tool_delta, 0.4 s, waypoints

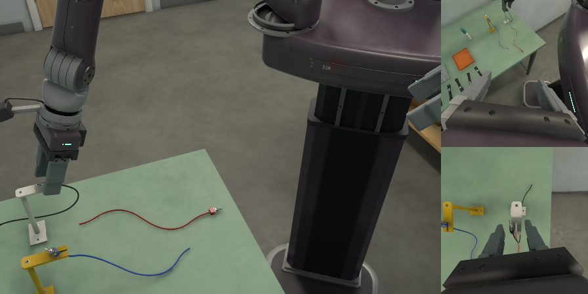R -315 601 596, -33 92 -21, -53 1 85, 44. L 281 390 535, -67 73 9, 35 21 91, 94. Camera 1638, 0 66 75, 100 0 0

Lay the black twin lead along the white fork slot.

R510494502500500499488 L500499500
